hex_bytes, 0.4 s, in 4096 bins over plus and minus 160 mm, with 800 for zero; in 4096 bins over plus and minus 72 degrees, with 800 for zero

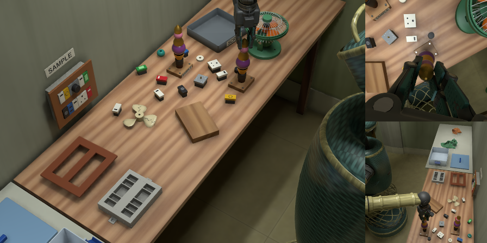R 190 1185 1485, 0 100 0, 99 0 11, 26. Camera 1396, -2 73 68, 100 3 0

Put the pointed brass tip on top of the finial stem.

7FC8038027FE802D0AD88
